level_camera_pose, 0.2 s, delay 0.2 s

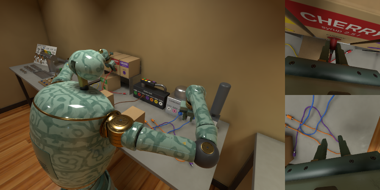R 286 529 634, 8 97 24, 96 0 -28, 30. L -259 506 1310, 31 85 42, 80 1 -60, 17. Base. Camera 732, 2 51 86, 100 -4 0
R571632409508597524596500472030 L435627577531585542580501440017 B500500500

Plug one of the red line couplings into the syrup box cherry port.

R572633409507597524596500472030 L437627580531585543580501440000
